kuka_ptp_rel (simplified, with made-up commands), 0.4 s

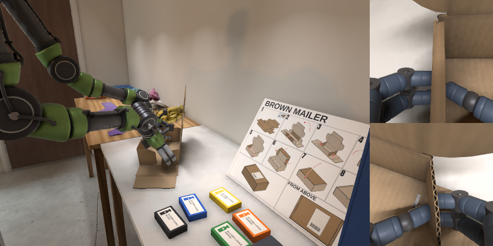R joints -17 -6 87 28 -47 91, 508 -97 806, 46 -18 -87, -16 -98 12, 0, tips 0 -7 127, 12 7 130, -12 6 131. L joints 3 18 50 52 -72 14, 636 118 800, 62 -30 -73, -57 -81 -16, 7, tips 0 21 128, 12 -4 129, -12 -2 129. Torso joints 737. Base. Camera 139 -773 1222, 51 80 -32, 84 -54 -1

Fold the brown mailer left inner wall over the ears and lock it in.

R: PTP_REL {A1 -0.01, A2 -0.02, A3 0.06, A4 -0.02, A5 -0.03, A6 0.03}
L: PTP_REL {A1 -0.31, A2 -0.27, A3 0.41, A4 -0.62, A5 0.69, A6 0.02}
L: GRIP(0.2)
L: SET_thumb({thumb_x 0.0, thumb_y 1.3, thumb_z -0.1})
